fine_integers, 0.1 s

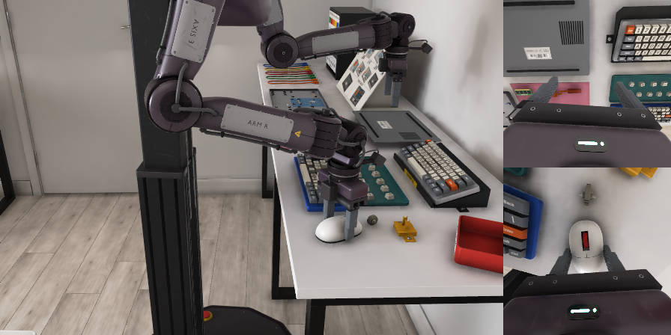R 297 -152 839, 0 0 -100, 56 -83 0, 60. L 485 373 987, 0 0 -100, 0 -100 0, 110. Base. Camera 180 -1068 1386, -7 91 -41, 100 8 0
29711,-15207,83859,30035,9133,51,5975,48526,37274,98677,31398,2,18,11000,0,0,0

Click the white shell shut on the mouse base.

29523,-15164,82259,30081,9154,3,4993,48695,37264,98618,31404,1,-14,11000,14,6,2
